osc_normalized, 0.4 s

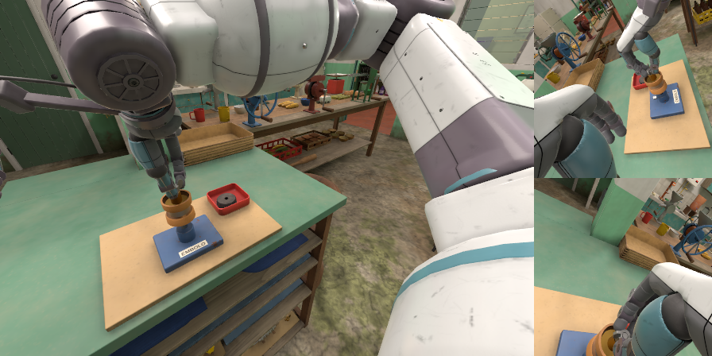R 593 -190 177, 1 -1 -100, 83 -56 1, 10, tips 18 42 153, 30 71 154, 6 74 155. L 663 58 241, 0 1 -100, -23 97 1, 70, tips 21 -13 153, 30 -103 154, 5 -103 154. Base. Camera 237 -67 393, 56 -64 -52, -75 -66 0

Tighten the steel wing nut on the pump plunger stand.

[0.000, 0.000, 0.000, 0.000, 0.000, 0.000, 0.74, -0.040, -0.167, 0.049, 0.006, 0.091, 0.028, 0.000, 0.084, 0.027, 0.000, 0.000, 0.000, 0.000, 0.000, 0.000, -0.19, 0.000, 0.000, 0.000, 0.000, 0.000, 0.000, 0.000, 0.000, 0.000, 0.000, 0.000, 0.000]
